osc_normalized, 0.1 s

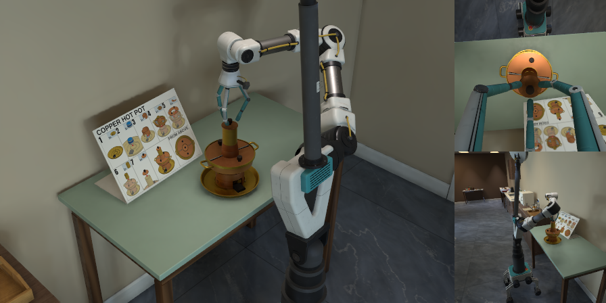R 460 -104 290, 0 2 -100, 58 82 2, 42, tips 0 -28 200, 24 14 200, -24 14 200. Base. Camera -800 1259 1449, 56 -60 -58, -73 -68 0

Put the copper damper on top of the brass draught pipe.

[-0.027, -0.036, 0.093, -0.004, -0.004, -0.001, 0.21, 0.000, -0.015, 0.001, 0.014, 0.007, 0.000, -0.014, 0.007, 0.000, 0.000, 0.000, 0.000]
